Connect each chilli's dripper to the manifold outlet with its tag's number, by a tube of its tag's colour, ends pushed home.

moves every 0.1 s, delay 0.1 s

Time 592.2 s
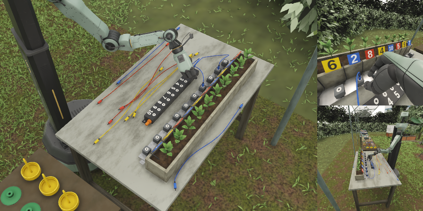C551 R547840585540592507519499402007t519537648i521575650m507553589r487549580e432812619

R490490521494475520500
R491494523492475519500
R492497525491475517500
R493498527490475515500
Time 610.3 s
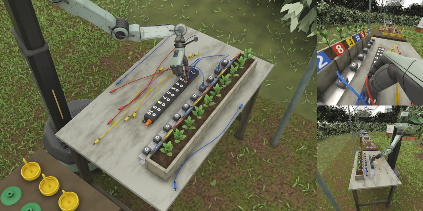C551 R539851589541587471441501419000t520545648i522568650m508552589r487548579e445800629

R500503500t501509497i502492497m500500497r500500497
R500505501t501514495i502487495m500500496
R499507501t501511497i502490497m500500496r500500496
R499509501i501489497m500500496r500500497
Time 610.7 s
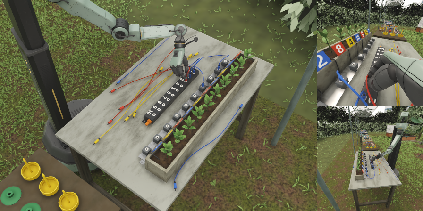C551 R539852589541586470441501420000t520546648i522567649m508553585r487549576e445800629

R499511501500500501500t501511496m500500496r500500497
R499513501t500511497i501490497m500500496r500500497
R499515501t500509497i501493497m500500496r500501497
R499516501t499507498i501495498m500500496r500501497
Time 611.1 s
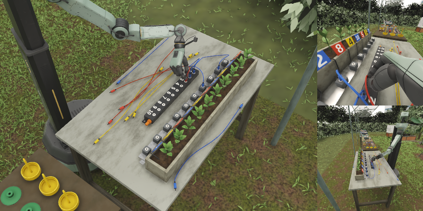C551 R539853589542586470440500420000t521545648i522566649m508553580r487549572e445800630

R499516501t499506499i501496499r500501497
Rt499507498i501494499m500501498r500501498
Rt499506498i500494498r500501499
Ri500494498m500500501
hold
